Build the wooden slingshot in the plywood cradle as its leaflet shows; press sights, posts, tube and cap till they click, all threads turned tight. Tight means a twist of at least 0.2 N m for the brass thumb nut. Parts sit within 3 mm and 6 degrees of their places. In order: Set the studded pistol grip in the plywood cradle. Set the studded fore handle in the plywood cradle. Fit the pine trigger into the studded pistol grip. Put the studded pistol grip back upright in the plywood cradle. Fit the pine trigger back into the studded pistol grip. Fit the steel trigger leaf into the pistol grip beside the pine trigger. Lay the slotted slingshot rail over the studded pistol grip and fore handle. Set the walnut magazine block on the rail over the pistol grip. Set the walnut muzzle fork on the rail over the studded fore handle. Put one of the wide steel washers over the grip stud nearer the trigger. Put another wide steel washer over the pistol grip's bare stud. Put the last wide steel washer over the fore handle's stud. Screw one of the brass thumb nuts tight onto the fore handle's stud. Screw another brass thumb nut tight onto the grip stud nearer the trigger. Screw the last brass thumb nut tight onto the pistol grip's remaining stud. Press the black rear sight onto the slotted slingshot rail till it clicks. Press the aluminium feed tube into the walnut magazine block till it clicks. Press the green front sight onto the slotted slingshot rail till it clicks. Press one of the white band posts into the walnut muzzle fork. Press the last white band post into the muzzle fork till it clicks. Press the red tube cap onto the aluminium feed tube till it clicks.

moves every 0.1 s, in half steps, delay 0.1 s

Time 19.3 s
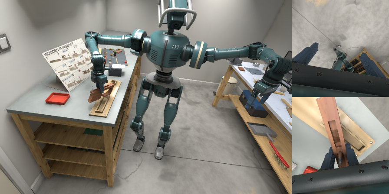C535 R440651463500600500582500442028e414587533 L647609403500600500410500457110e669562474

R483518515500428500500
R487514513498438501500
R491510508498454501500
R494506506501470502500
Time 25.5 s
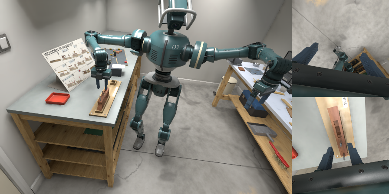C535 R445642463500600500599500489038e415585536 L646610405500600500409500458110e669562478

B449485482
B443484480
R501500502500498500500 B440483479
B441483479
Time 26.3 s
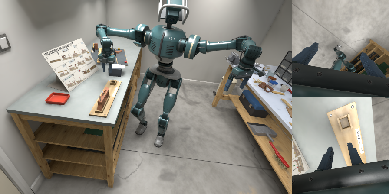C535 R442642522500600500598500479038e421585595 L636609442500600500405500468110e667562511

B491497496
B492496497
B482492493
B467486488
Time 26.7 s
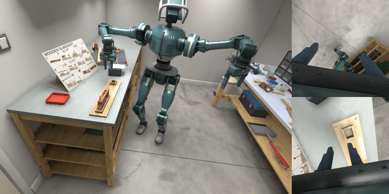C535 R442642528500600501598500478038e421585603 L635610445500600500405500469110e666562515

B455481483
B447477480
B443475479
B443475479
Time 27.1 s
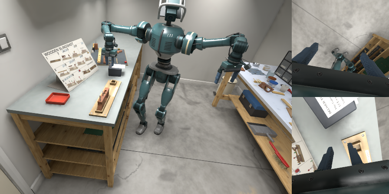C535 R441642556500600500596500473038e424585633 L629609463500600500403500474110e664562532

B446477480
B453480482
B462484485
B474489490
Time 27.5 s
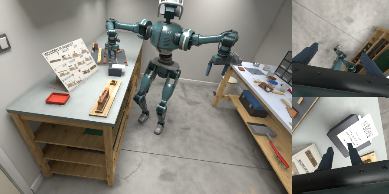C535 R441642586500600500595500467038e428585663 L624609484500600500402500480110e662562549

B487494495
hold
hold
hold
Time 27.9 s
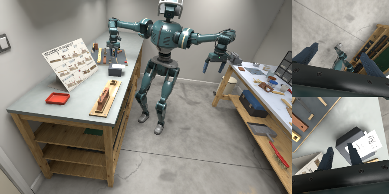C535 R441642593500600500594500466038e429585667 L623609488500600500402500481110e662562551

hold
hold
hold
R493500511500508500510
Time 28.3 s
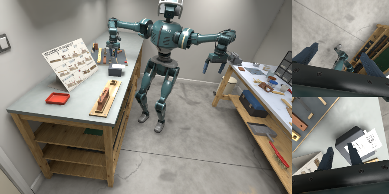C535 R441642593500600500594500466038e429585667 L623609488500600500402500481110e662562551

R482500529500520500500
R468500556500536500500
R456502575500548500500
R444502594500562500500
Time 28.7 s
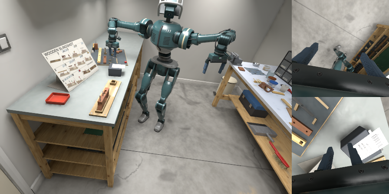C535 R436642601500600500586500449038e432586679 L623609488500600500402500481110e662562551

R438502607500570500500
R435502613500574500500
R435502613500574500500
R434502612500574500500
